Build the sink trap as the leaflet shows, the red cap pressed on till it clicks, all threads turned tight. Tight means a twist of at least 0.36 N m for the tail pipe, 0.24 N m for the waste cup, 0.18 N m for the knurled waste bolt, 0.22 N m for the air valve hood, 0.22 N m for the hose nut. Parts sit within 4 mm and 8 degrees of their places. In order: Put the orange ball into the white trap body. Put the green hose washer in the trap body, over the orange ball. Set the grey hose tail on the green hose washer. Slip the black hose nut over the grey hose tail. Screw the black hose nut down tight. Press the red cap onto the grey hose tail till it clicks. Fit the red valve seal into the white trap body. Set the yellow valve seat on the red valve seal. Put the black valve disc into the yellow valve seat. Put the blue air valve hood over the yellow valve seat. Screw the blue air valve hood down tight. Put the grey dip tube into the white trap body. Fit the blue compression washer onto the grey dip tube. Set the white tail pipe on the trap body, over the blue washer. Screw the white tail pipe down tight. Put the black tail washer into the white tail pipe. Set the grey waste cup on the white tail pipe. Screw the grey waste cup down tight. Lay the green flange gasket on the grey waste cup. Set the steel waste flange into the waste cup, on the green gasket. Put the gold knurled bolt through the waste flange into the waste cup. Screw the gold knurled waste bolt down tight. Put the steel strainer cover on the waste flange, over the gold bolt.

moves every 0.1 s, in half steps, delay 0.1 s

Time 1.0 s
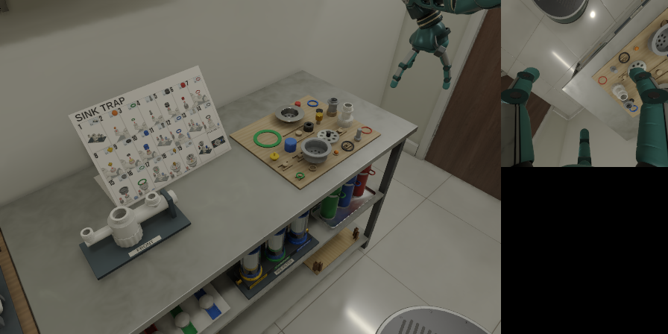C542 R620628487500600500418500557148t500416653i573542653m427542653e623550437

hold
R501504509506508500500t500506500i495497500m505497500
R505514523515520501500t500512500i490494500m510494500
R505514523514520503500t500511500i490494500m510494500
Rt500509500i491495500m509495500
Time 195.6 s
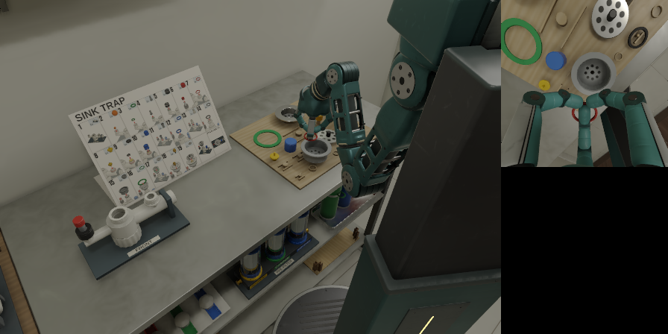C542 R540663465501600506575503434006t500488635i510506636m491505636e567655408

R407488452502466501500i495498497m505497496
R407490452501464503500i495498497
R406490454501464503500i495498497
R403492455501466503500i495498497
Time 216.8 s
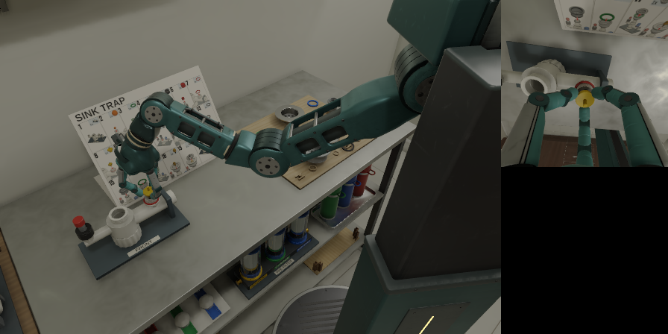C542 R430661405500600500596500529026t500480652i519511652m481511652e508625399

R500506500
R500508500
R500510500
R500510500
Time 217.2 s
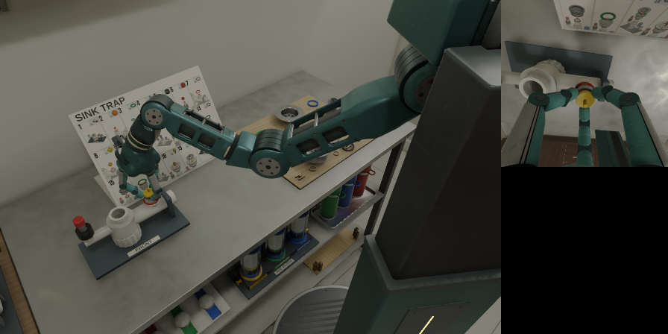C542 R430662405500600500596500529026t500480652i519511652m481511652e508626398

R500508500
R500508500
R500508500
hold
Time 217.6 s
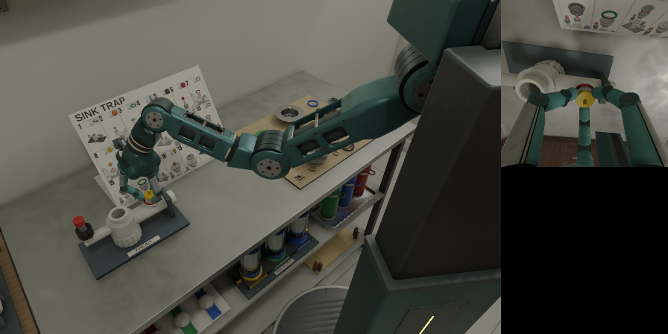C542 R429664405500600500596500529026t500480652i519511652m481511652e508626398

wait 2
Rt500503499i495498498m505498498
Rt500499500i499500500m501500500
Ri501500500m499500500
Rt500499500i501501500m499501500
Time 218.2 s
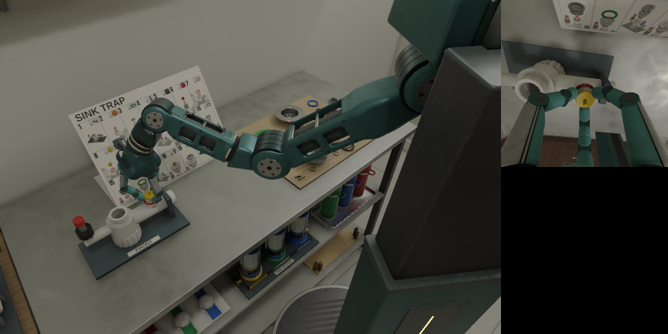C542 R430664405500600500596500529027t500479652i519511652m481511652e509626398

Rt500498500i502501500m498501500
Ri502501500m498501500
Rt500498500
hold
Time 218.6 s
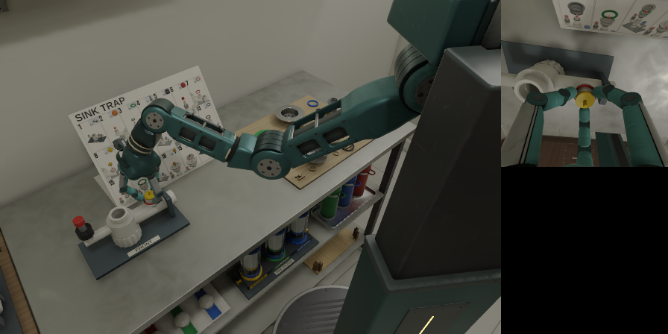C542 R429665405500600500596500529033t500476652i521512652m478513652e509626398

hold
Rt500499500
hold
Rt500499500
hold
Rt500496501i503502501m497502501
Rt500483504i515509504m485509504
Rt500464505i533519505m467519505
Rt500454500i543525500m457525500
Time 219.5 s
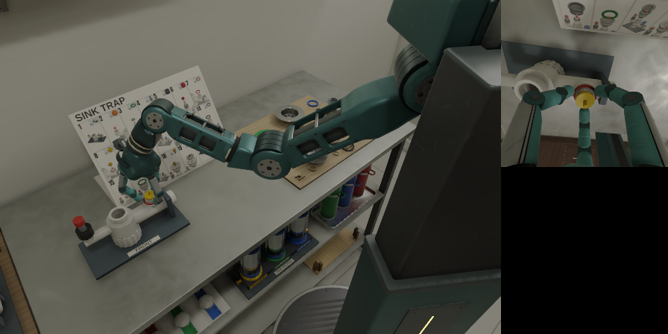C542 R429665405500600500596500529045t500469654i526515654m473515654e509626398

Rt500461496i536521496m464521496
Rt500476495
Rt500489497
hold
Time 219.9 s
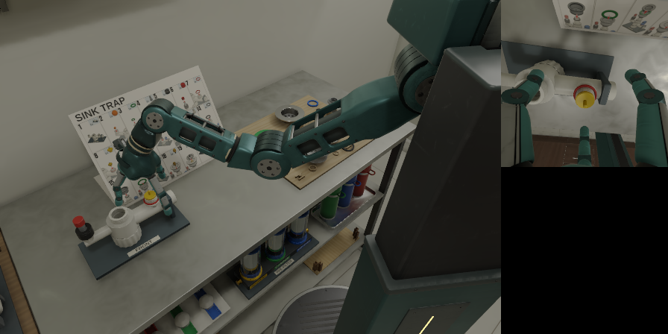C542 R429665405500600500596500529145t500419654i570540654m430541654e509626398

Ri501501499
hold
hold
R502478501t500509500i496497500m505497500
